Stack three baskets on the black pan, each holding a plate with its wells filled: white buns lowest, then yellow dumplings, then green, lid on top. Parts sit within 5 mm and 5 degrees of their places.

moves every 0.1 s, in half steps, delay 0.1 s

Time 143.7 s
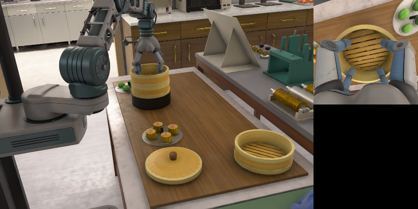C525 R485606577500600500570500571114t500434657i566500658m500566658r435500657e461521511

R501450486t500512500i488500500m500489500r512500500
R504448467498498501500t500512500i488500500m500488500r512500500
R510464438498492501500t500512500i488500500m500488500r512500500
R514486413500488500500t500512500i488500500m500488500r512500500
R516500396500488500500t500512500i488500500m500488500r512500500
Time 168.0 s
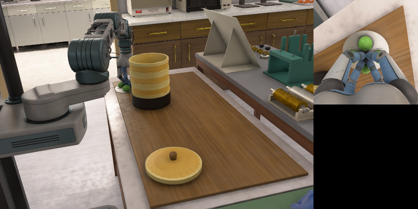C525 R454637626500600500585500553009t500486658i513500658m500514658r486500658e447549558

R500478500
R501454497r514500492
R504426491
R508406486499502498500
R510398482499504498500e503454473
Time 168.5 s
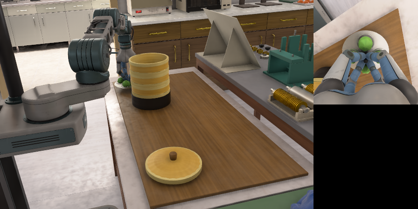C525 R454628625500600500585500553007t500487657i513500657m500514658r486500657e447544556

R510396482500504500500
R510394482
R511394484500502500500
R510396485498504501500
R510400482498504501500
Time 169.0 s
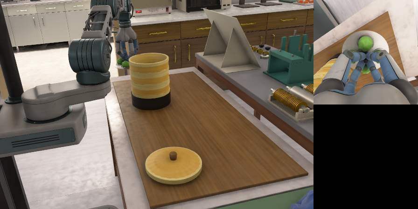C525 R457600621500600501586499550007t500487657i513500657m500514658r486500657e448531549

R511406480500504500500e494450485
R519424466500506500500e498444473
R534452443498510501500
R550476422498514501500
R555488412500518500500
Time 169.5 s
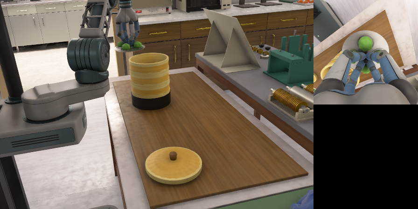C525 R462579613500600500589500546007t500487657i513500657m500514658r486500657e449519541

R554492410500518500500
R554494410498516501500
R554494410498516501500
R552496411500516500500
R546508424500514500500
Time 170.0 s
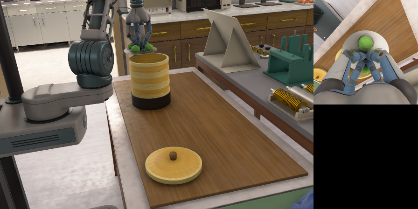C525 R475578591500600500595500533007t500487657i513500657m500514658r486500657e456510520

R535530445500510500500
R520552470497506499500
R508568486
R502568496
R500552500
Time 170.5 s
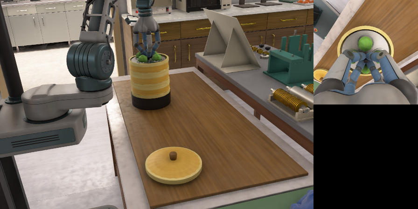C525 R485587576500600500597500523007t500487657i513500657m500513658r486500657e458508511

R500530500
hold
hold
hold
R500500500t500506497i489500494m500488493r511500495
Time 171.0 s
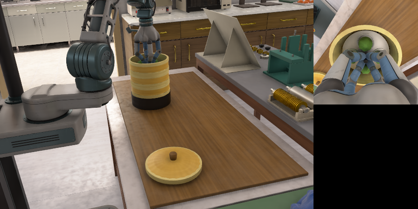C525 R485595577500600500597500523007t500487657i513500657m500513657r486500657e459510512

Rt500502499i496500498m500496498r504500498
Rt500499500i501500500m500501500r499500500
Rt500497500i503500500m500503500r497500500
Rt500495500i505500500m500505500r495500500
Rt500493500i508500500m500507500r493500500
Ri506500500r495500500
Rm500503500
R499494498
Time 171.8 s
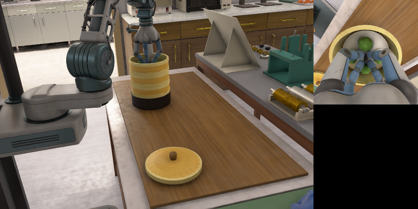C525 R485595577500600500597500523022t500480657i520500658m500521658r479500657e459510512

R499470498e498500489
R501442497
R503434482
R506446462
R510472429
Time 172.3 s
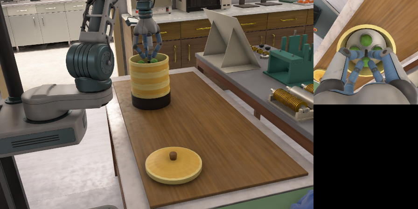C525 R485585575500600500597500523024t500479657i522500658m500521658r479500657e458508509

R515494403
R518506392
R515510391
R515518394
R516528396
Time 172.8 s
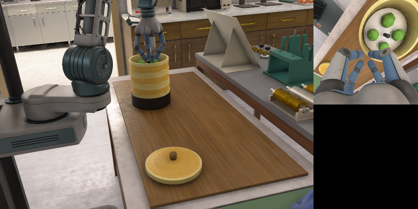C525 R489583551501600500597499523024t500479657i522500658m500521658r479500657e456502489

R517538398
R515540399
R516540400
R516542400
R518544399
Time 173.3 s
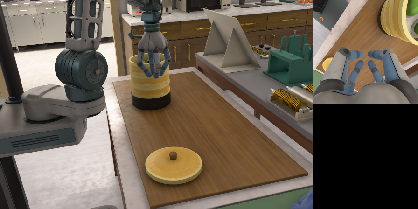C525 R493593524500600500597500524024t500478657i522500658m500521658r479500657e452499471

R515542399
R515540399
R515542399500500500500
R516542400
R516542400
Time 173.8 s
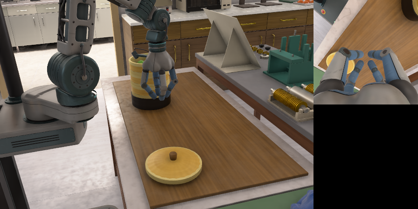C525 R497604497500600500597500524024t500478657i522500658m500521658r479500657e450499460

R516542400e507510464
R515542399
R515540399
R517542402
R517542402
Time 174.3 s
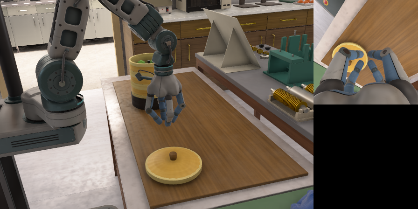C525 R501614473500600500597500524024t500478657i522500658m500521658r479500657e452501450

R513540404
R512536421
R509530444
R505516469
hold
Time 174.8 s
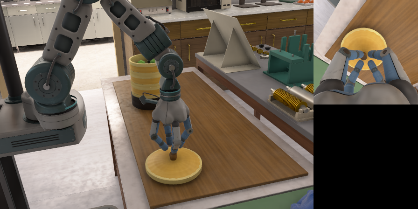C525 R504626448500600500597500524024t500478657i522500658m500521658r479500657e458505443

R500500500
hold
hold
R498510501t500494500i506500500m500506500r494500500
R498522501
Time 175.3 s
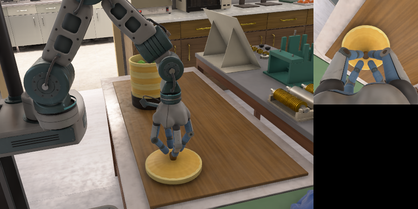C525 R505626447500600500597500524024t500478657i522500658m500521658r479500657e459506442

R501528502i505500500
R501526502
R500514500
hold
hold
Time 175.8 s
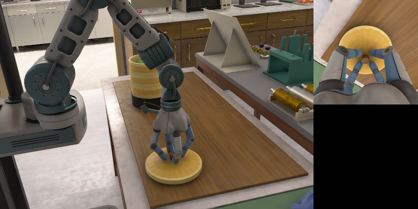C525 R505632447500600500597500524036t500473657i527500658m500527658r473500657e463508443

R500500500
hold
Rt500504500i494500500m500494500r504500500
hold
Rt500504500r504500500
Rt500504500i494500499m500494499r505500500
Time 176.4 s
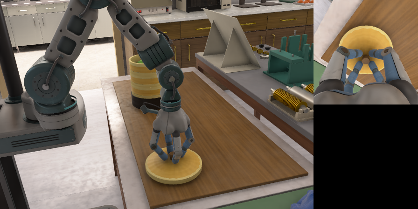C525 R505632447500600500597500523032t500474657i525500658m500525658r474500657e463508443

Rt500504500i494500500m500494500
Rt500504500r505500500
Rt500504500i501500500m500501500r502500500
Rt500502499i495500497m500495497r504500498
Rt500507496i487500493m500486493r512500494
Rt500509495i483500491m500482491r515500492
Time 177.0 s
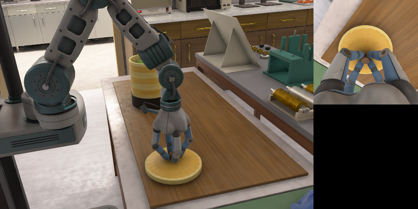C525 R505632447500600500597500523021t500480658i519500658m500520658r479500658e463508443

R500492500i484500493m500484492
R500478500t500508496i485500493
R498462513
R496448533
R492440558t500509496i483500491m500483491r516500492
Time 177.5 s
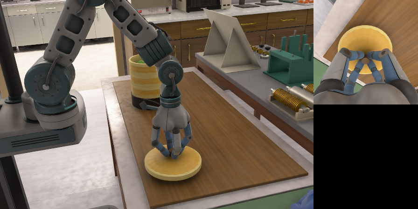C525 R504628448500600500597500523018t500481656i517500657m500518657r480500657e460506443

R488440579t500510495i481500490m500481490r518500491
R485442590t500512494i479500488m500479488r520500489
R486442591
R485442590
R486444591
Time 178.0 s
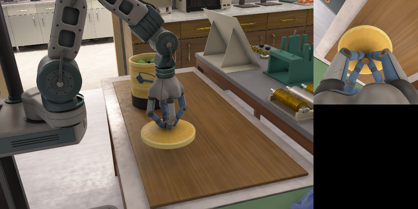C525 R501612468501600500597499523018t500481656i517500657m500518657r481500657e450500449

R486444591
R486442591
R486442591
R486444591
R486444591
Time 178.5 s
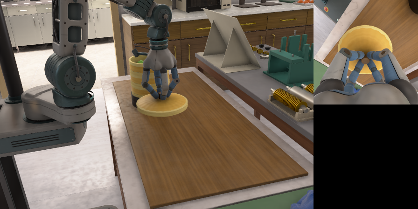C525 R498597492501600500597499523018t500481656i517500657m500518657r481500657e446497455

R486442591
R486442591e514506531
R486444591
R487446589
R487448593
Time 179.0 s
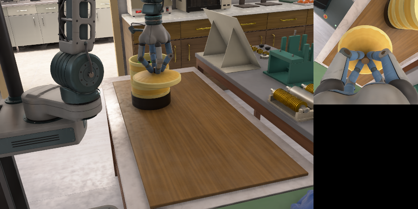C525 R494583514500600500597500523018t500481656i517500657m500518657r481500657e448498464

R485460597
R484474600
R484486604
R484490607
R484488607
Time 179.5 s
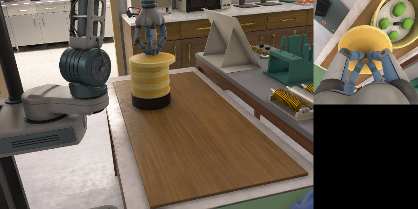C525 R490573542500600500597500523018t500481656i517500657m500518657r481500657e454500481

R484488607
R483492602
R485500597
R489514576
R492532546
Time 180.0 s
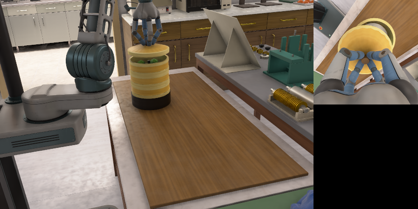C525 R486570567500600499597500523018t500481656i517500657m500518657r481500657e457505504

R497534518
R499518505
hold
hold
hold
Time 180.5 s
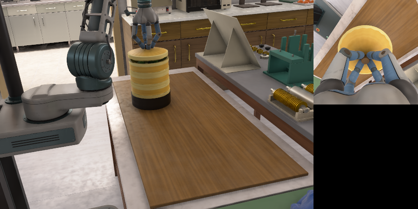C525 R484576577500600500597500523018t500481656i517500657m500518657r481500657e458507510

hold
hold
R500502500
R503506501
R503508501
R502508499
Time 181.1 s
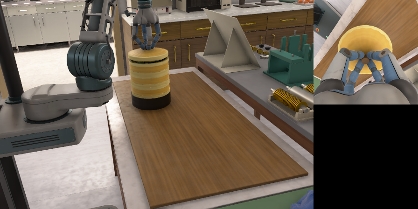C525 R485577577500600500597500524018t500481656i517500657m500518657r481500657e458507510

R500510500
R500510500
R500510500e503508498
R499508498i479501488r520501489
Rt500511494i479501488r520501489
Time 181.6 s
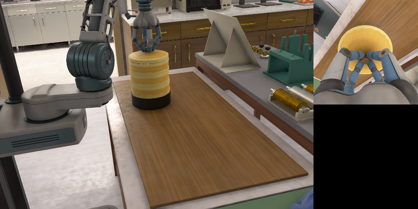C525 R485580577500600500597500524018t500481656i517500657m500518657r481500657e458508510

Ri480501489r520501490
Ri480501489r520501490
Rt500511495i480501489r520501490
Ri480501489r520501490
R500504500t500506498i489501495m500489495r510501495
Rt500500499i499500500m500501500r500500499
Rt500498500i502500500m500502500r498500500
Rt500496500i504500500m500504500r496500500
Rt500490500i513500500m500512500r490500500
Rt500489500i515500500m500514500r488500500
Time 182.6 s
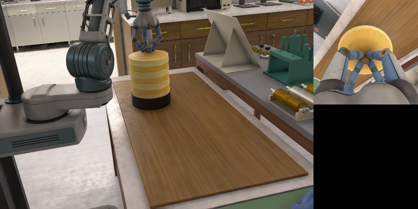C525 R485580577500600500597500524022t500479656i519500657m500520657r478500657e458508510

Rt500493500i515500500m500514500r488500500
Rt500498501i512500500m500511500r491500501
R500486500t500500501i507500500
R500456500i499500501m500501501r499500501
R492438491503500498500t500503499i492500499m500493499r507500498
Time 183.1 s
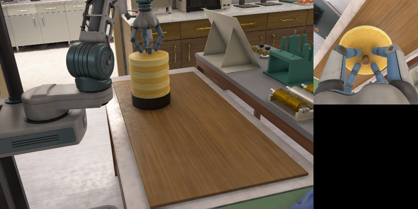C525 R485580577500600500597500523048t500469657i537500657m500536657r465500657e458508510

R478436471507500496500t500508496i483500495m500483495r516500494
R461442449511500491500t500499500i499500500m500499500r501500500
R446448432517500485500t500502500i496500499m500496499r504500499
R445458430519500484500t500495502i505500503m500505503r495500503
R456466440515500489500t500497501
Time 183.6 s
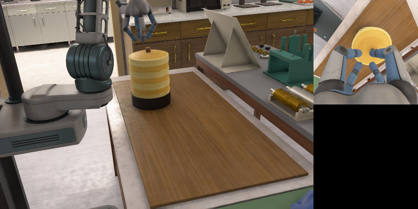C525 R477564568507599509597491523038t500472656i528500656m500529656r472500656e451500493

R471480462508500493500
R486492485502500496500
hold
hold
hold
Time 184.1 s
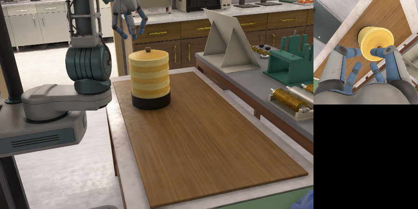C525 R471559559513598517596483522043t500469657i530500658m500531658r470500657e446497479

hold
hold
hold
hold
hold
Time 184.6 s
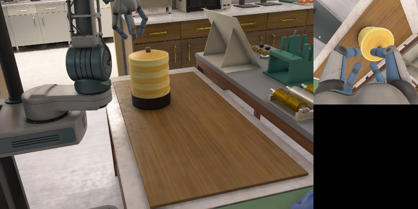C525 R471559559513598516596484522043t500469657i531500658m500531658r470500657e446497479

hold
hold
hold
hold
hold
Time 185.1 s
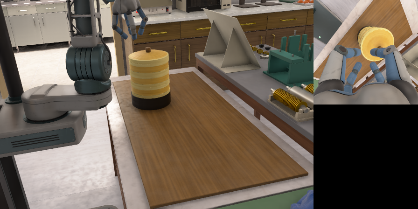C525 R471559559513598516596484522043t500469657i531500658m500531658r470500657e446497479

done
